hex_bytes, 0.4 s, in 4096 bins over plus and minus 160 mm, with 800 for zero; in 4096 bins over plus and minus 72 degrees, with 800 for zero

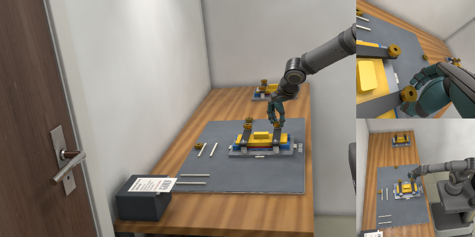R 267 498 1340, 0 100 -1, -32 0 95, 35, tips 13 16 104, 20 63 106, 5 63 105. Base. Camera 1338, -4 31 95, 99 14 0

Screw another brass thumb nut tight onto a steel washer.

7FC8038168047FB4268FA800800800800800800800800800800800800
